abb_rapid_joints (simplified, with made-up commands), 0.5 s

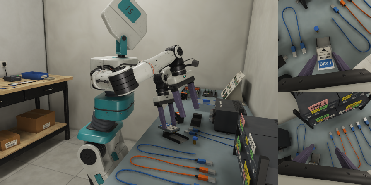R joints 101 56 -77 117 -92 97 95, 467 -241 209, 34 -1 -94, -54 -82 -19, 94. L joints 102 10 -104 116 76 -68 -104, 372 -62 61, 28 -20 -94, -58 -82 0, 69. Torso joints 357. Base. Camera 438 -1158 478, -21 95 -22, 97 22 4
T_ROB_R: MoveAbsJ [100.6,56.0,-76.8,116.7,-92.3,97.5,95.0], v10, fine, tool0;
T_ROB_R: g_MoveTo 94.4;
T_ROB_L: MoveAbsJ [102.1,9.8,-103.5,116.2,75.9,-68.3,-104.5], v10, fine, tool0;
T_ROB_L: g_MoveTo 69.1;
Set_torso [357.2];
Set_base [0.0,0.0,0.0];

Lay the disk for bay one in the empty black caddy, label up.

T_ROB_L: MoveAbsJ [101.8,2.9,-103.8,104.7,78.1,-70.1,-110.9], v100, fine, tool0;
T_ROB_L: g_MoveTo 59.1;
Set_base [-0.1,0.0,0.0];
